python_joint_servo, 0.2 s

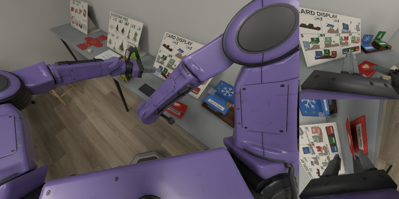R joints 140 -1 44 130 -61 -92 92, 403 -158 89, 51 -60 -62, -46 42 -78, 58. L joints 112 22 57 87 35 -33 88, 562 -103 204, 10 -95 -30, -99 -12 4, 0. Torso joints 691. Base. Camera 120 -11 574, 55 -9 -83, -16 -99 0
right.servo_j([2.448, -0.014, 0.769, 2.272, -1.063, -1.614, 1.612])
right.gripper.move(0.058)
left.servo_j([1.958, 0.391, 0.997, 1.514, 0.604, -0.576, 1.542])
left.gripper.move(0.000)
torso.move(0.691)
base.move(0.000, 0.000, 0.000)

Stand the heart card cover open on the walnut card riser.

right.servo_j([2.394, 0.003, 0.705, 2.255, -1.154, -1.590, 1.614])
left.servo_j([1.959, 0.391, 0.997, 1.515, 0.604, -0.576, 1.542])
